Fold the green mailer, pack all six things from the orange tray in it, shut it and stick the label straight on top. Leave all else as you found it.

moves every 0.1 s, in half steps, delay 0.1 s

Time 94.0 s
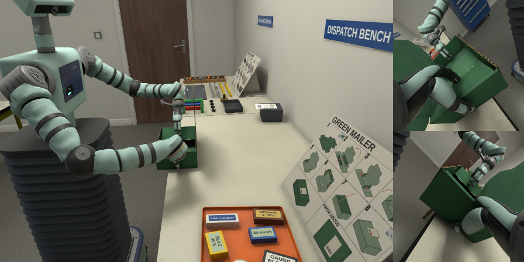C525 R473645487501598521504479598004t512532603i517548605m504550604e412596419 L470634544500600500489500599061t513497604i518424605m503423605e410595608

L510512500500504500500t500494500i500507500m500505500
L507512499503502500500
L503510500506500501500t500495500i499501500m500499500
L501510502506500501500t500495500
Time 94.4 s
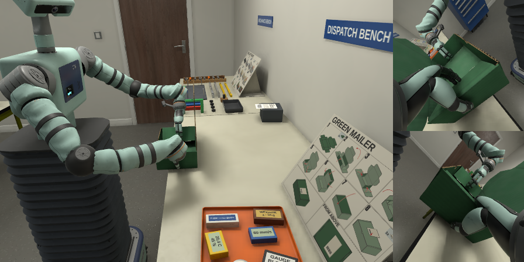C525 R473645487501598521505479598004t512532603i517548605m504550604e412596419 L471636544500600501491499600052t513493604i518429605m504426605e411595606

L500512503506500501500
L500512503507500499500t500501500i500502500m500501500
L500510500508500501500t500495500i500507500m500504500
L501510502510500500500t500494499e503504490
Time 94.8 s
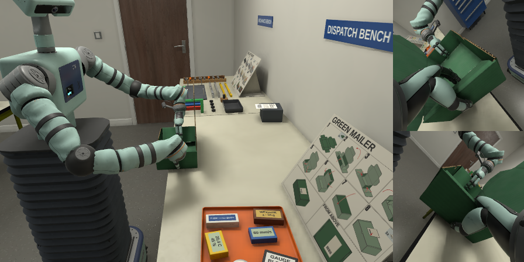C525 R473645487501598521505479598004t512532603i517548605m504550604e412596419 L471639545499600505491495599051t513490604i518429605m504424605e412595605

L500510503510500500500
L500508503508500501500t500494499i500505500m500503500
L500508503506500501500t501494500i500505500m500503500
L500508503506500501500t501494500i500505500m500504500
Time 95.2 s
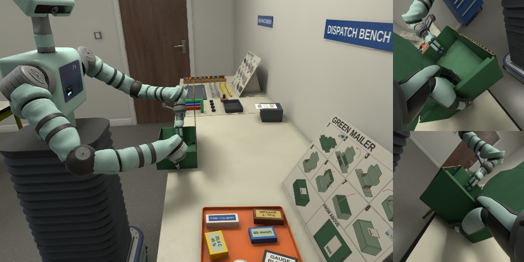C525 R473645487501598521504479598004t512532603i517548605m504550604e412597419 L471641545499599512491488599041t513485604i518435605m504428605e413595604

L500508503t501493500i500505500m500504500
L500508503t500492499i500506500m500504500
L500508503t500490499i500506500m500504500
L500506503t500490498i500506499m500504499
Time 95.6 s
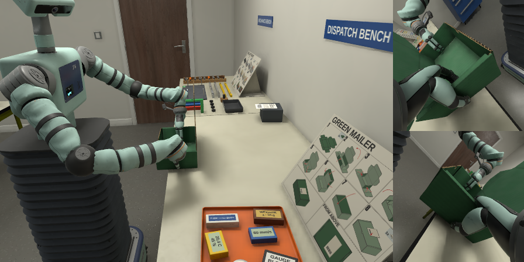C525 R473645487501598521504479598004t512532603i517548605m504550604e412597419 L471642546499599514491486599032t513481604i517440605m504433605e413595604

L500504503t501489498i500507499m500505499
L500506503t501488497i500508498m500505499
L499506506t501488497i500509498
L499506506t501486497i500511498m500503500
